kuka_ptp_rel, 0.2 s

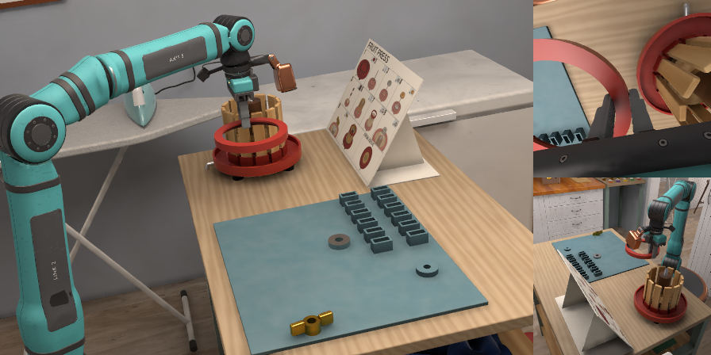R joints -39 2 88 0 90 32, 541 382 192, 1 0 -100, -12 99 0, 20. Base. Camera 486 -1265 820, 5 90 -43, 99 -11 -11

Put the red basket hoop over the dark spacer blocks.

PTP_REL {A1 -2.71, A2 3.62, A3 -7.21, A4 -0.01, A5 3.60, A6 2.69}
GRIP(0.1)
